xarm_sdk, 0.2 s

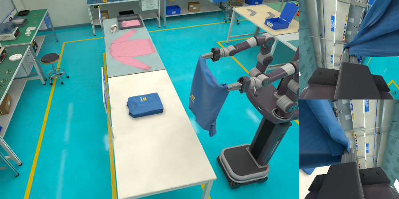R 572 -201 715, 100 0 -8, 8 -1 100, 4. L 570 200 724, 100 -1 -6, -6 0 -100, 7. Base. Camera 1205 1103 1536, -12 -74 -66, -98 20 -4
right.set_servo_cartesian([572.1, -200.6, 714.8, 94.6, -0.3, 89.7])
right.set_gripper_position(36)
left.set_servo_cartesian([569.9, 199.7, 723.8, -93.3, -0.3, -90.5])
left.set_gripper_position(60)
base.move(0.0, 0.0, 0.0)

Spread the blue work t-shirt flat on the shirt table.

right.set_servo_cartesian([564.8, -201.2, 693.0, 95.6, -0.3, 89.7])
right.set_gripper_position(0)
left.set_servo_cartesian([562.6, 199.1, 707.9, -93.9, 0.2, -90.5])
left.set_gripper_position(55)
base.move(0.1, -0.1, 0.0)
